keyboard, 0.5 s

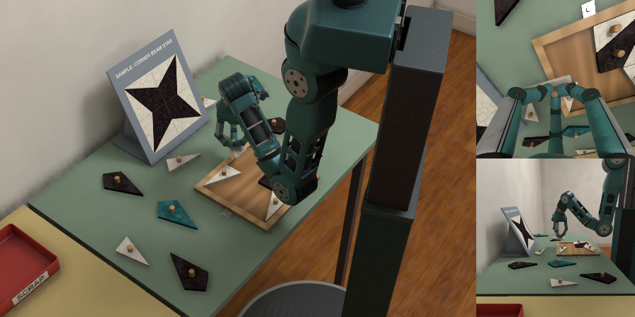R -14 1208 1318, 0 100 0, 4 0 -100, 7, tips 0 -13 151, 9 5 150, -10 6 150. Base. Camera 1290, 0 69 72, 100 0 0

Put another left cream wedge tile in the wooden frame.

> d74 f17 w1 q1 x3
